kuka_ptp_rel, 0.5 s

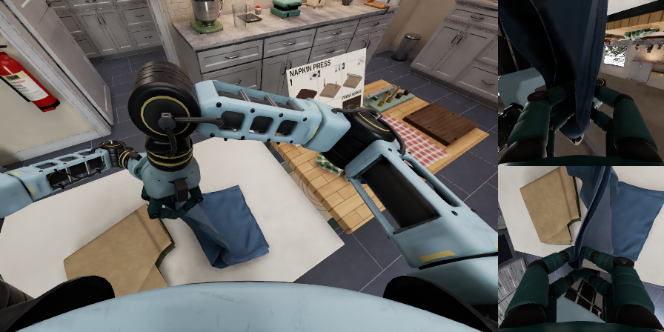R joints 84 -4 -70 103 -86 94 -15, 256 152 301, -17 26 -95, 51 -81 -31, 0, tips 19 -10 130, 19 6 127, -19 5 128, -19 -5 128. L joints 69 66 -98 81 -7 94 -29, 378 220 219, -38 -93 1, 93 -38 1, 0, tips 18 8 128, 19 -8 129, -19 -10 130, -19 6 128. Torso joints 711. Base. Head 0 54. Camera 126 3 621, 58 0 -81, 0 -100 0

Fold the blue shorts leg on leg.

R: PTP_REL {A1 0.06, A2 -0.21, A3 -0.05, A4 -0.08, A5 -0.02, A6 -0.04, A7 0.14}
L: PTP_REL {A1 -0.16, A2 0.08, A3 0.05, A4 0.01, A5 0.14, A6 0.14, A7 -0.13}
L: GRIP(0.0)
